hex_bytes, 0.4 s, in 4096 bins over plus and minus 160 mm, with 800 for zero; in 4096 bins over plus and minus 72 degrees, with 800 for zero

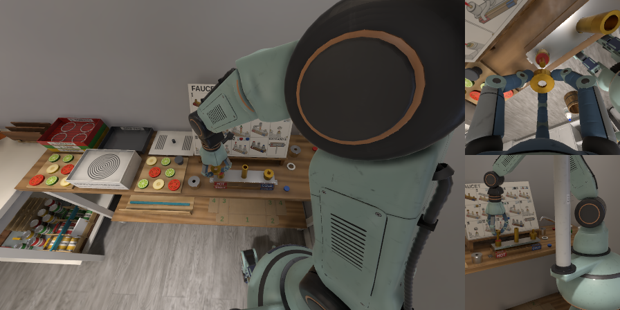R -64 549 312, 0 100 0, 34 0 -94, 35, tips 0 -25 146, 22 12 146, -23 13 146. Base. Camera 689, 0 82 57, 100 0 0

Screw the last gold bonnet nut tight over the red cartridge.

8407E2810800800800DBD8007DA80D82681A81A7DA81A80D800800800
